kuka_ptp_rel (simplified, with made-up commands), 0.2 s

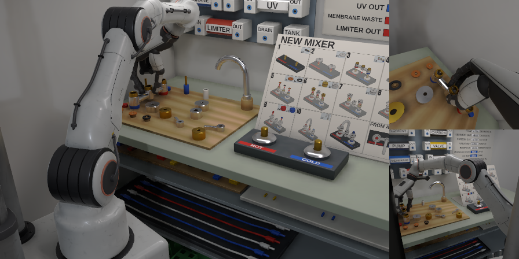R joints -31 42 59 9 96 -124, 556 457 59, -1 0 -100, -49 87 0, 27, tips 22 42 177, 34 90 179, 9 90 178, -14 57 94, -30 56 84. Torso joints 387. Base. Camera -274 -738 587, 59 68 -43, 74 -67 -4

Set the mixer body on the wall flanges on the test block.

GRIP(10.7)
SET_thumb({thumb_x 1.0, thumb_y 16.3, thumb_z -3.7})
SET_index({index_x -0.8, index_y -2.7, index_z -1.6})
SET_middle({middle_x 0.0, middle_y -1.6, middle_z -1.5})
SET_ring({ring_x 0.1, ring_y 0.0, ring_z -2.2})
SET_little({little_x -0.5, little_y 0.0, little_z -1.0})
